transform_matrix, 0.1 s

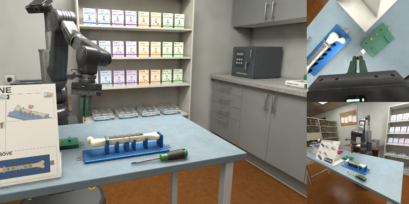R 582 129 980, 13 -11 -99, -64 -77 0, 7. Base. Camera 1522 51 1227, -91 35 -21, 36 93 1
matrix: 0.756 -0.643 0.126 0.582 -0.633 -0.766 -0.108 0.129 0.166 0.002 -0.986 0.980; gripper: 0.007
base: 0.000 0.000 0.000

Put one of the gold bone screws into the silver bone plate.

matrix: 0.899 -0.414 0.142 0.616 -0.409 -0.910 -0.067 0.168 0.157 0.003 -0.988 0.988; gripper: 0.000
